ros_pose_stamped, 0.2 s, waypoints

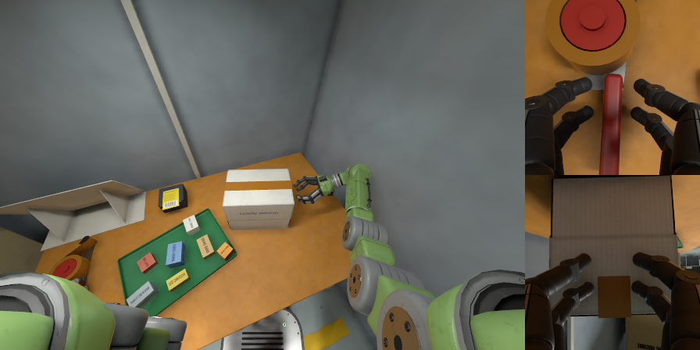R 588 -169 158, -3 88 -47, -100 -3 0, 44, tips 19 -30 146, 18 30 147, -18 30 147, -18 -31 147. L 230 704 47, 44 27 -86, 51 -86 0, 44, tips 18 30 146, 18 -30 146, -18 -30 146, -18 30 147. Base. Head 0 48. Camera 112 2 809, 67 0 -74, 0 -100 0
right_pose: {position: {x: 0.5882, y: -0.1690, z: 0.1580}, orientation: {x: -0.615, y: 0.597, z: 0.369, w: 0.358}}
right_gripper: {position: 0.0444}
right_thumb: {thumb_x: 0.0188, thumb_y: -0.0303, thumb_z: 0.1464}
right_index: {index_x: 0.0184, index_y: 0.0301, index_z: 0.1467}
right_middle: {middle_x: -0.0184, middle_y: 0.0302, middle_z: 0.1467}
right_ring: {ring_x: -0.0184, ring_y: -0.0305, ring_z: 0.1466}
left_pose: {position: {x: 0.2299, y: 0.7035, z: 0.0471}, orientation: {x: -0.929, y: -0.256, z: -0.258, w: 0.072}}
left_gripper: {position: 0.0444}
left_thumb: {thumb_x: 0.0183, thumb_y: 0.0303, thumb_z: 0.1464}
left_index: {index_x: 0.0184, index_y: -0.0302, index_z: 0.1463}
left_middle: {middle_x: -0.0184, middle_y: -0.0301, middle_z: 0.1465}
left_ring: {ring_x: -0.0184, ring_y: 0.0302, ring_z: 0.1465}
base: {forward: 0.0000, left: 0.0000, turn_left: 0.000}
head: {pan: -0.002, tilt: 0.837}

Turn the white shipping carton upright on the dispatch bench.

right_pose: {position: {x: 0.5882, y: -0.1689, z: 0.1580}, orientation: {x: -0.615, y: 0.597, z: 0.369, w: 0.358}}
right_gripper: {position: 0.0449}
right_thumb: {thumb_x: 0.0188, thumb_y: -0.0305, thumb_z: 0.1464}
right_index: {index_x: 0.0184, index_y: 0.0308, index_z: 0.1467}
right_middle: {middle_x: -0.0184, middle_y: 0.0309, middle_z: 0.1466}
right_ring: {ring_x: -0.0184, ring_y: -0.0310, ring_z: 0.1465}
left_pose: {position: {x: 0.2227, y: 0.6869, z: 0.0758}, orientation: {x: -0.951, y: -0.168, z: -0.250, w: 0.068}}
left_gripper: {position: 0.0446}
left_thumb: {thumb_x: 0.0183, thumb_y: 0.0301, thumb_z: 0.1463}
left_index: {index_x: 0.0184, index_y: -0.0300, index_z: 0.1461}
left_middle: {middle_x: -0.0184, middle_y: -0.0308, middle_z: 0.1461}
left_ring: {ring_x: -0.0184, ring_y: 0.0301, ring_z: 0.1462}
base: {forward: 0.0000, left: -0.0001, turn_left: -0.001}
head: {pan: -0.019, tilt: 0.825}
